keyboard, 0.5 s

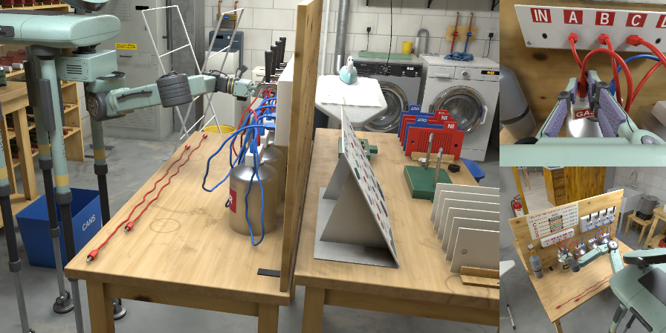R 103 387 1763, 98 10 -17, -17 -3 -99, 17. Base. Camera 1458, 1 36 93, 100 -3 0

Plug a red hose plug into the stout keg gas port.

> a1 f10 s1 x17
